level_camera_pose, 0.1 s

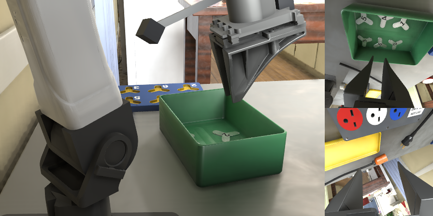R 564 152 569, -43 75 50, -90 -31 -30, 75. L 91 169 469, 24 97 6, -18 -2 98, 23. Camera 267, -1 38 93, 100 1 0
R641538392457575550410469470075 L523542367524597506482498598023

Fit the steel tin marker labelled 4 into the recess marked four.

L522544367525597507483498599023
